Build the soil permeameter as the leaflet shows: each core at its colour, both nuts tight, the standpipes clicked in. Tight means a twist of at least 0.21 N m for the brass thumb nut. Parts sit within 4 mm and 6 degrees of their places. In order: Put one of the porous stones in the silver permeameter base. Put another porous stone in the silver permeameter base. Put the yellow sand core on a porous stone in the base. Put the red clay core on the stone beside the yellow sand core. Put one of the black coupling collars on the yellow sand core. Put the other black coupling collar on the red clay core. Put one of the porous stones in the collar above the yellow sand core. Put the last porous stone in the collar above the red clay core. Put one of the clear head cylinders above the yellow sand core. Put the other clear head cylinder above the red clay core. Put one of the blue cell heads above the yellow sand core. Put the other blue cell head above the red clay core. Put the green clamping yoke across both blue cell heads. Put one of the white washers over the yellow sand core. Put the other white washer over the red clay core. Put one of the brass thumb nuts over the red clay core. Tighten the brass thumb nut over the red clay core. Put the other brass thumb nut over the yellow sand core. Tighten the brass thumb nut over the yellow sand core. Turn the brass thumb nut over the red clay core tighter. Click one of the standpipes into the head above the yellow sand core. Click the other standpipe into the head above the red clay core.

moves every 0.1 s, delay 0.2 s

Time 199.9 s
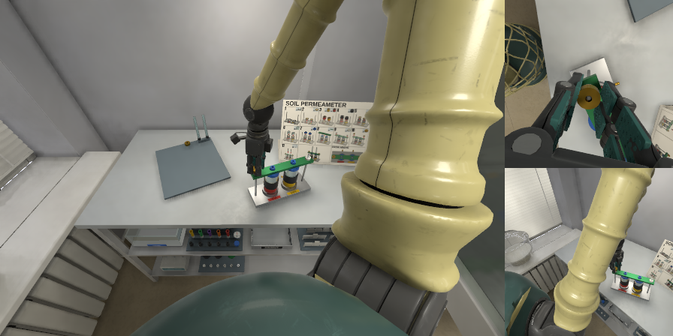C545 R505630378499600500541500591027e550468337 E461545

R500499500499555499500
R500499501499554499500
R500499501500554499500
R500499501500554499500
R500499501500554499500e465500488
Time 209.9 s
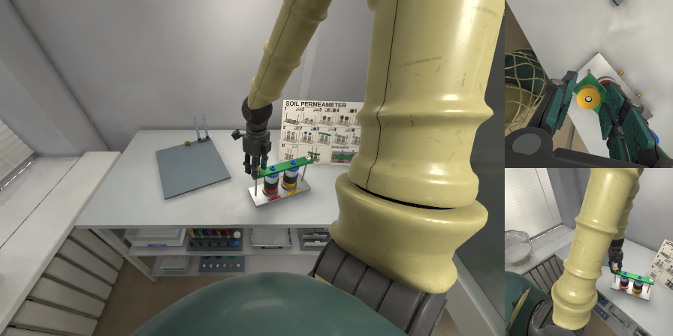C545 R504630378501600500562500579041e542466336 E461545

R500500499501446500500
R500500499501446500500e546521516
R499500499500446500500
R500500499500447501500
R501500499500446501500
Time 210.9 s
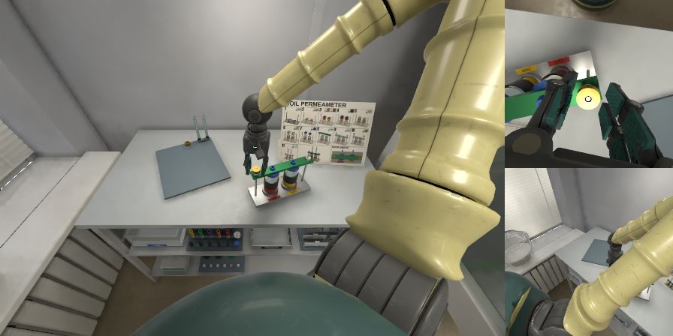C545 R505630378500600500400500507041e589490352 E461545

R499500499500449500500
R499500500500468500500
R500500500
R500500499500499500500
hold
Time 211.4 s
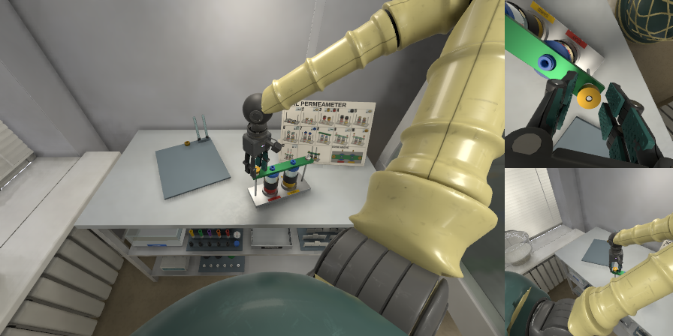C545 R505630378500600500426500433041e601504356 E461545

R500499499500500500460
hold
R499500499500504500500
R499500499500522500500e493491498
R499500499500542500500
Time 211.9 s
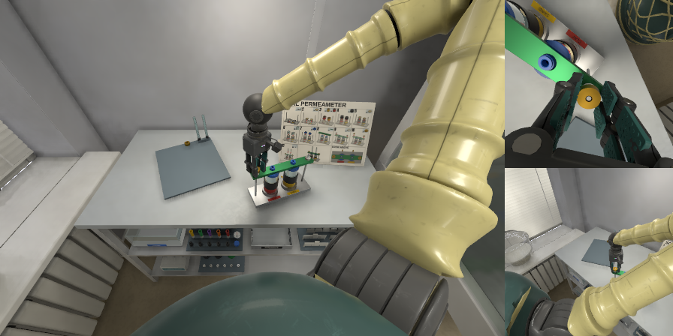C545 R505630378500600500426500433028e602504356 E461545

R499500499500551499500e477475492
R499500499499554499500
R499500499499555499500
R500500499500555499500e465470489
R499500499500555499500
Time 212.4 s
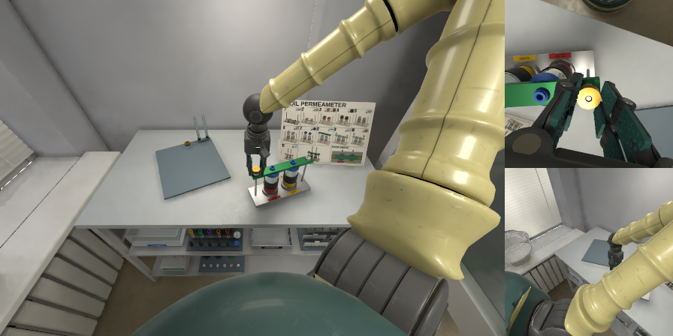C545 R505630378499600500400499510027e593494353 E461545

R500500499499555499500
R499500499499555499500
R499500499499555498500e454475485
R499500500499555498500
R500499500499555499500
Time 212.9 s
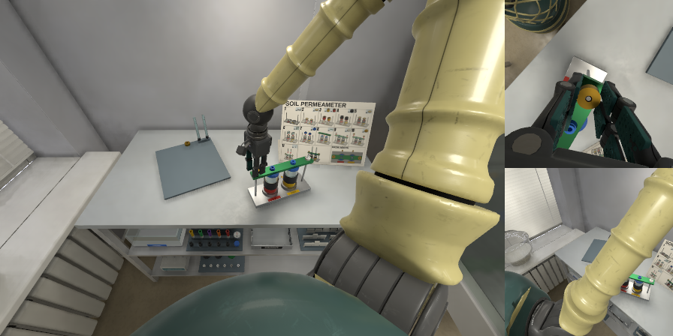C545 R504630378499600501458499591027e572478346 E461545

R500499500500555499500
R500499500500555499500
R500499500499554499500
R500499500499555499500
R500499500500554499500
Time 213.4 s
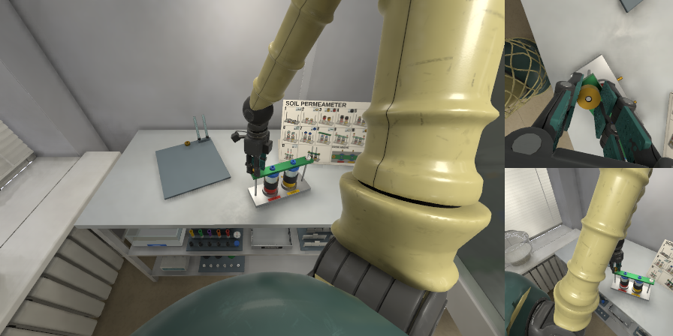C545 R505630378500600500548500588027e548468337 E461545

R500499500500554499500e464495488
R500499501500555499500
R500499501500554499500
R500499501499554499500
R500499501499554499500
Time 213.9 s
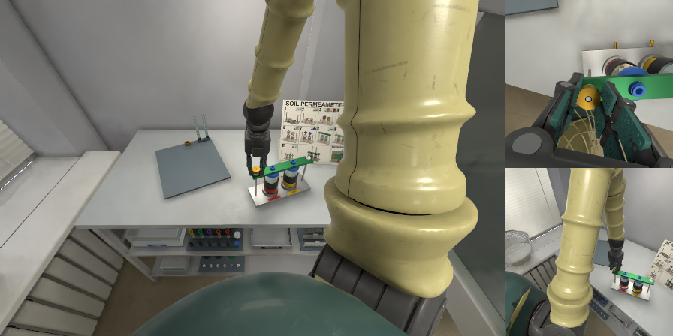C545 R505630378499600500600501492027e528464331 E461545

R500499501500554499500
R500499501500555499500
R500499501500554499500e462504487
R501499501500554499500
R501499501500555499500
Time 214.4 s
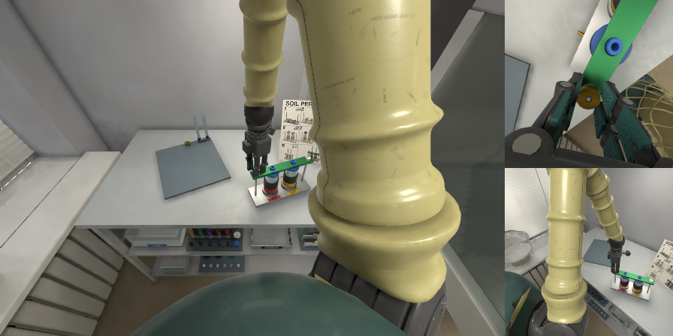C545 R505631377499600499544500410027e510465325 E461545

R501499502500552499515
R500499502500534499514
R500499501500512499500
hold
R501500499500497499500
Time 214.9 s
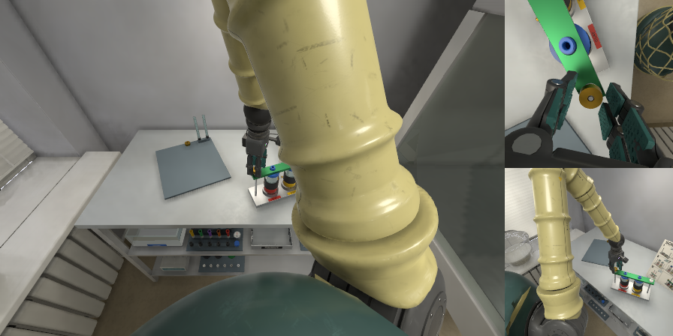C545 R505630378499600500464500407041e491469319 E461545

R500500500500478499500
R499500500500457500500
R500500500500447500500
R501500500500446500500e542492514
R499499500500445500500
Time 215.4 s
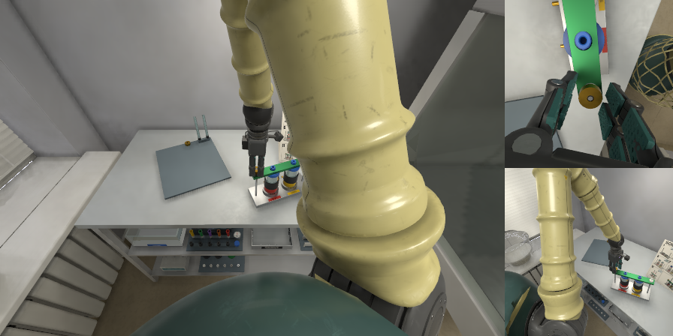C545 R505630378500600500506500400041e496467321 E461545

R498499499500446500500
R499500499500446500500
R499500499500445500500
R500500500500446500500
R499500499500446500500
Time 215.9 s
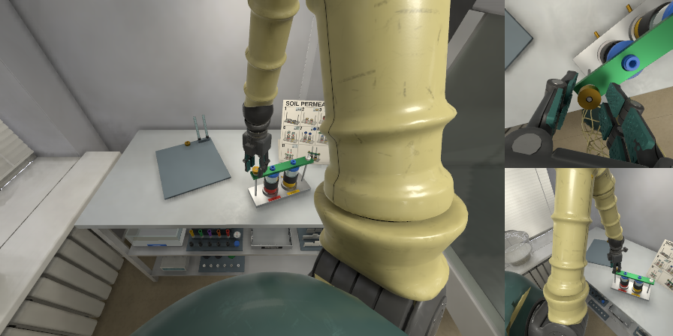C545 R505630378500600500584500446041e517464327 E461545

R499500499500446500500
R499500499500446500500
R500500499500445501500
R500499499500445501500
R500500499500446500500e541510514
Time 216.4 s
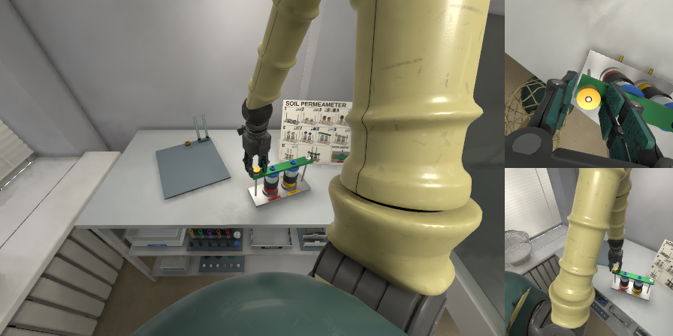C545 R504630378500600500584500554041e534465333 E461545

R499500499501446500500
R499500499501447500500
R500500499500447500500
R500500499500446500500
R500500499500445501500e549526517
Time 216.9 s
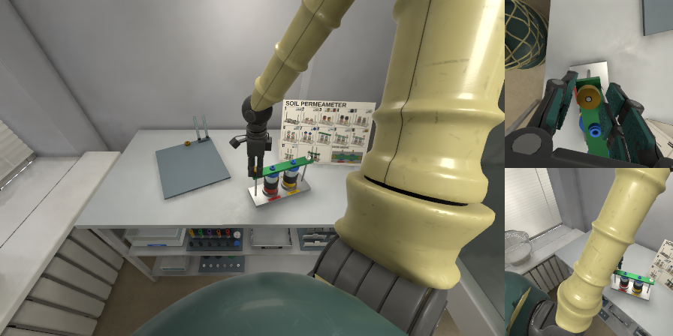C545 R505630377501600500497500600041e557471341 E461545

R500500499500445501500
R500500499500446500500
R500500499501446500500e538529514
R499500499501446501500
R500500500500446501500
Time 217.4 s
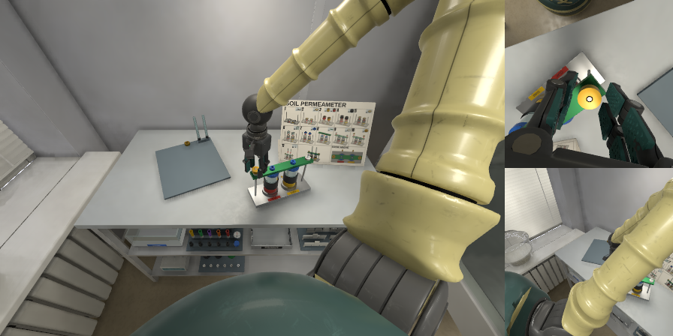C545 R505630377500600500412500548041e581484349 E461545

R500500500500446500500e529530511
R500500500500446500500
R500500499500448500500
R499500499500465500500e513517506
R499500499500487500500
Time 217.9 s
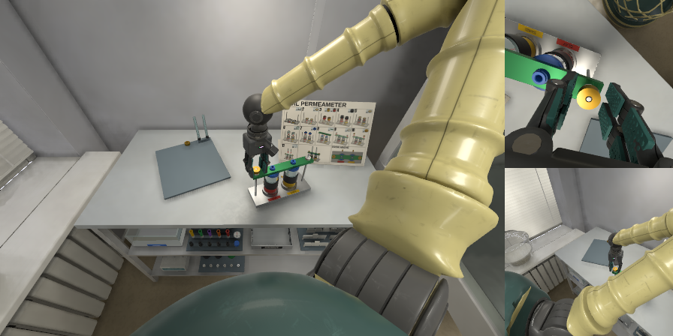C545 R505630378500600500414500450041e599501355 E461545

hold
hold
R500500499500500500460
R500500500
hold
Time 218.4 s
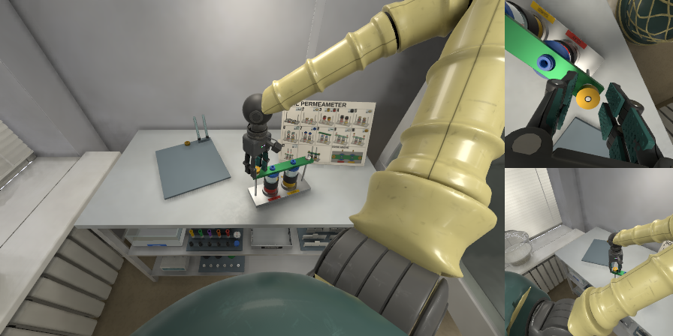C545 R505630378500600500426500433041e602505357 E461545

hold
R500500499500502500500
R500500499500518500500
R500500499500538500500e486481494
R499500499500549500500
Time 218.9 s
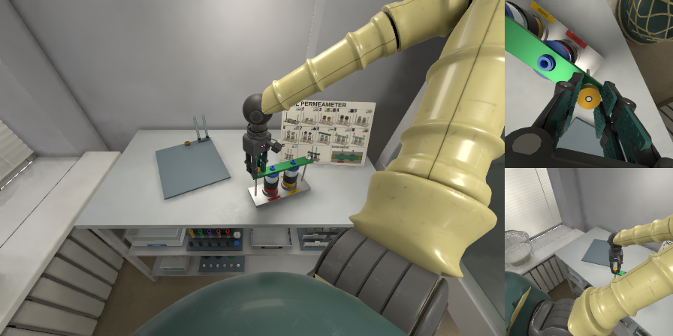C545 R505630378500600500423500436027e602505357 E461545

R499499499500551499500e477474492
R499499499500552499500
R500499499499552499500
R500499499499552499500e468473489
R499499499499552499500
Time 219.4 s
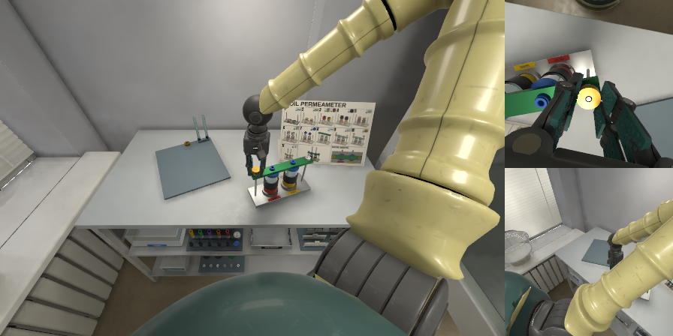C545 R504631377499600501402499522027e591493353 E461545

R499499499499552499500e461473487
R499499499499552498500
R499499499499551498500e457476486
R500499499499551499500
R500499500500551499500
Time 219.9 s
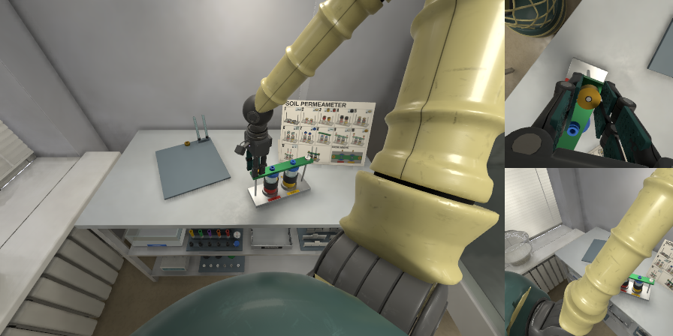C545 R504631377500600500464500593027e571478346 E461545

R500499500500550499514
R499499500500534499500e474491491
R500499500500513499500
R501499500
hold
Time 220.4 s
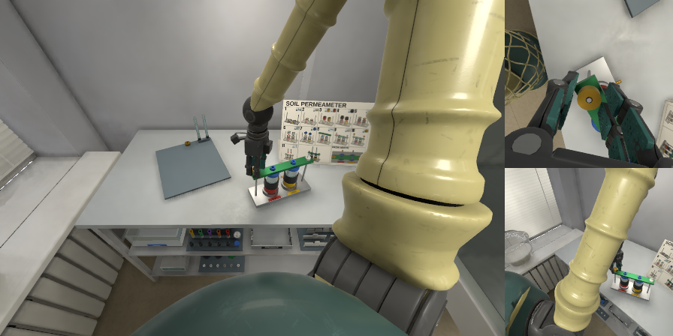C545 R505631378500600500541500591041e552469339 E461545

hold
hold
hold
R499493501
R495485502
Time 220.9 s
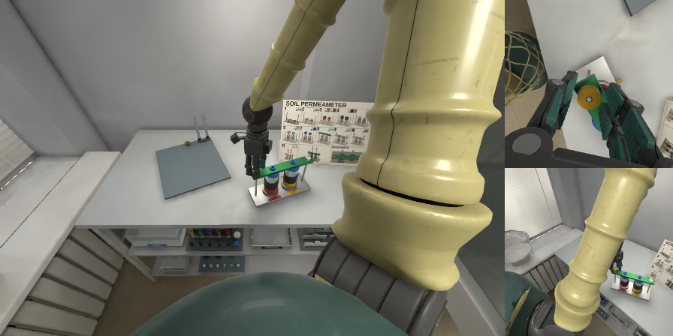C545 R505630378500600500541500591041e551469339 E461545

R485480507500502500500
R474480513500504500500
R461487520499506500500
R453497524499508500505
R451505525500510500500
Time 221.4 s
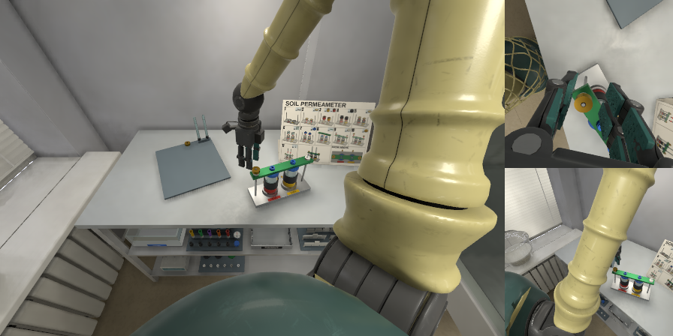C545 R496622382500600500544500590041e552467336 E461545

R451508525500510500500
R452510525500510500500
R453512526501510501500
R453514528501510501500
R454515528501510501500e463524519
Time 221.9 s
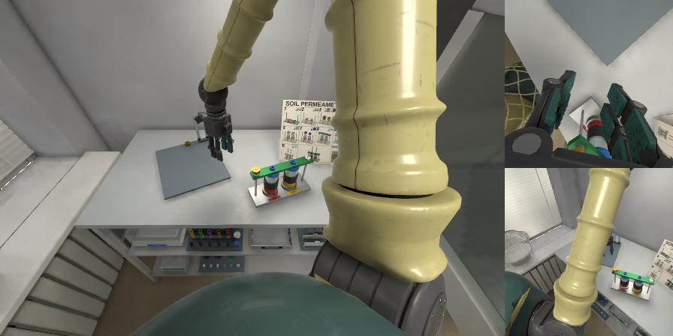C545 R470625396501600499560500580046e530474346 E461545

R456516529501510500500
R457516531500510501500
R458517533500510501500
R460518534501510501500
R462518536501510500500
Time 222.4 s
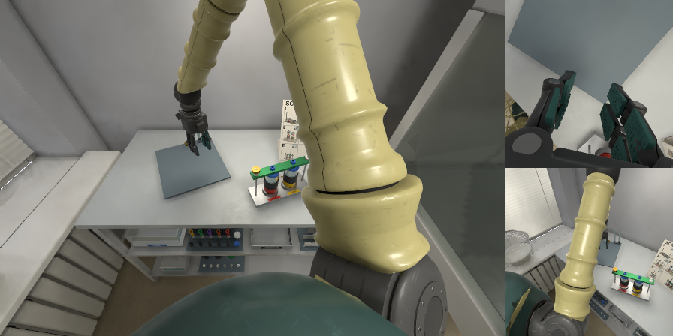C545 R445633411501600499574500568046e509487355 E461545

R464518538501510500500
R467519540501510501500
R469519542501510501500
R472520545501510501500
R475520547502509500500
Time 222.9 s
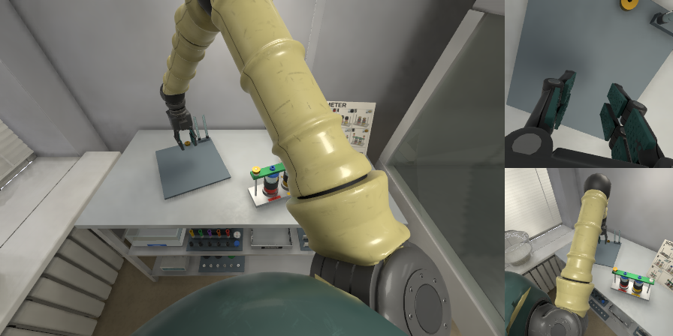C545 R425643432501600499585500553046e491506365 E461545

R480521547502509500500
R485520546501508501500
R491519541501506501500
R496517533501504500500
R498513521
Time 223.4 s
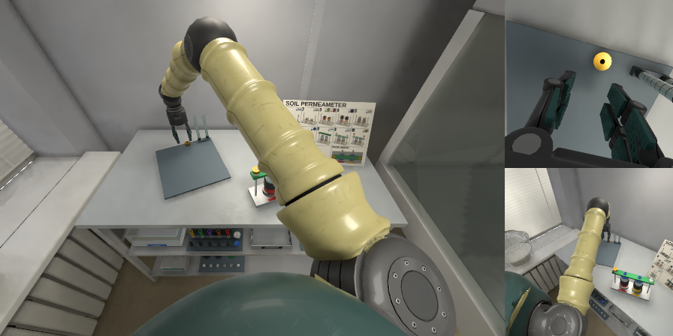C545 R414654456500600498592500538046e479534374 E461545

R500509511
R501504504
R501501502
hold
hold
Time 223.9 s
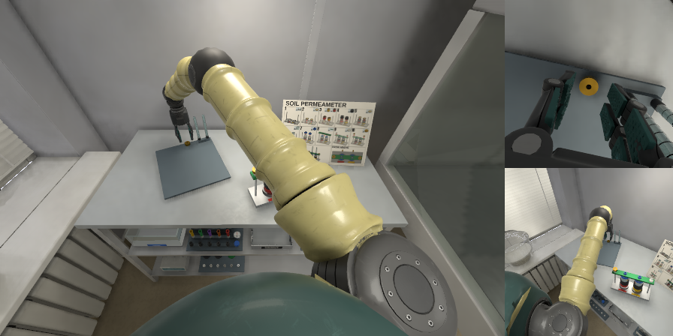C545 R413659464501600499593500536046e477549378 E461545

R499506499501500500500
R499512499
R499517499
R499519500
R500515500
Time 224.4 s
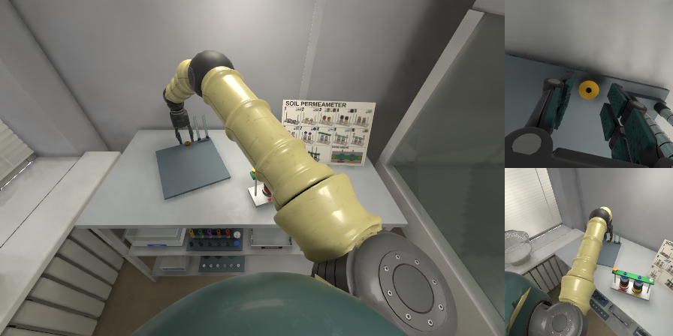C545 R413663464500600500593500536046e476550378 E461545

R500508500
R500502499
R500500499
hold
R500500500500500500460
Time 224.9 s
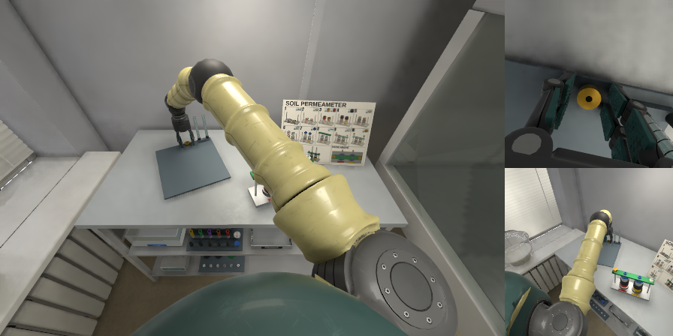C545 R412669464500600500593500536046e476555378 E461545

R500500500500500500460
R500499500500500500460
R500499500500500500468
hold
hold
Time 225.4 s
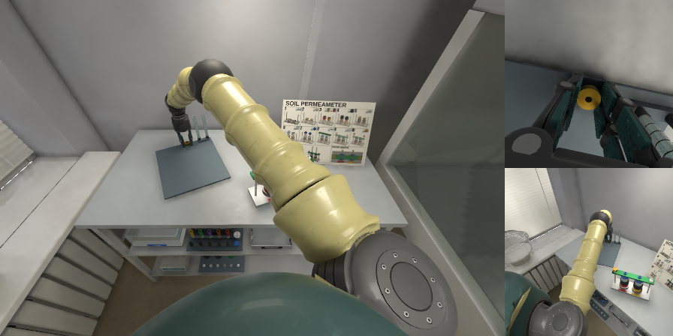C545 R413669464500600500593500536027e476555378 E461545

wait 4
R500498499
hold
hold
hold
R500493500
R500484500
R500471499
